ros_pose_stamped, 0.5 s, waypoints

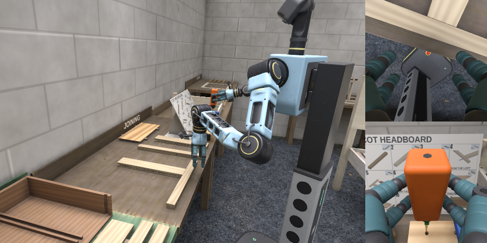R 624 -263 1042, 86 43 -28, 45 -89 0, 34, tips 19 -24 130, 19 26 131, -19 26 131, -19 -24 130. L 294 306 886, 0 0 -100, 70 -71 0, 78, tips 18 47 131, 19 -47 131, -19 -48 131, -19 47 131. Base. Camera -303 1081 1376, 64 -71 -31, -73 -68 4
right_pose: {position: {x: 0.6244, y: -0.2635, z: 1.0421}, orientation: {x: -0.778, y: -0.186, z: -0.584, w: 0.139}}
right_gripper: {position: 0.0342}
right_thumb: {thumb_x: 0.0188, thumb_y: -0.0241, thumb_z: 0.1296}
right_index: {index_x: 0.0186, index_y: 0.0263, index_z: 0.1309}
right_middle: {middle_x: -0.0186, middle_y: 0.0261, middle_z: 0.1308}
right_ring: {ring_x: -0.0186, ring_y: -0.0244, ring_z: 0.1302}
left_pose: {position: {x: 0.2936, y: 0.3059, z: 0.8864}, orientation: {x: -0.925, y: -0.380, z: -0.002, w: 0.000}}
left_gripper: {position: 0.0783}
left_thumb: {thumb_x: 0.0185, thumb_y: 0.0470, thumb_z: 0.1310}
left_index: {index_x: 0.0186, index_y: -0.0475, index_z: 0.1311}
left_middle: {middle_x: -0.0186, middle_y: -0.0475, middle_z: 0.1309}
left_ring: {ring_x: -0.0186, ring_y: 0.0474, ring_z: 0.1309}
base: {forward: 0.0000, left: 0.0000, turn_left: 0.000}

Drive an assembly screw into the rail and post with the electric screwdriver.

right_pose: {position: {x: 0.5968, y: -0.2067, z: 1.0527}, orientation: {x: -0.808, y: -0.216, z: -0.534, w: 0.126}}
right_gripper: {position: 0.0195}
right_thumb: {thumb_x: 0.0187, thumb_y: 0.0145, thumb_z: 0.1069}
right_index: {index_x: 0.0186, index_y: -0.0289, index_z: 0.0852}
right_middle: {middle_x: -0.0186, middle_y: -0.0290, middle_z: 0.0852}
right_ring: {ring_x: -0.0186, ring_y: 0.0282, ring_z: 0.0874}
left_pose: {position: {x: 0.2835, y: 0.2468, z: 0.8818}, orientation: {x: -0.965, y: -0.247, z: -0.010, w: -0.089}}
left_gripper: {position: 0.0524}
left_thumb: {thumb_x: 0.0185, thumb_y: 0.0330, thumb_z: 0.1311}
left_index: {index_x: 0.0186, index_y: -0.0341, index_z: 0.1312}
left_middle: {middle_x: -0.0186, middle_y: -0.0341, middle_z: 0.1310}
left_ring: {ring_x: -0.0186, ring_y: 0.0340, ring_z: 0.1310}
base: {forward: 0.0001, left: 0.0000, turn_left: 0.000}
